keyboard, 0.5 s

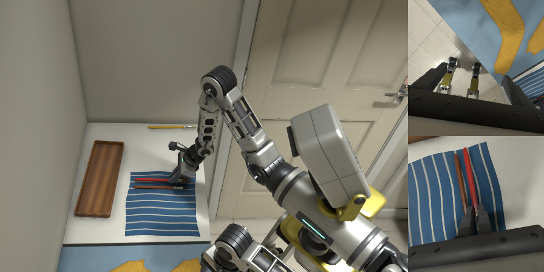R -13 1135 917, -50 87 -2, -5 0 100, 9. L 128 918 413, 0 100 0, -67 0 75, 110. Base. Camera 1170, 7 70 71, 100 -9 0

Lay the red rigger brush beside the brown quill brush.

R> d1 f12 s1 x9
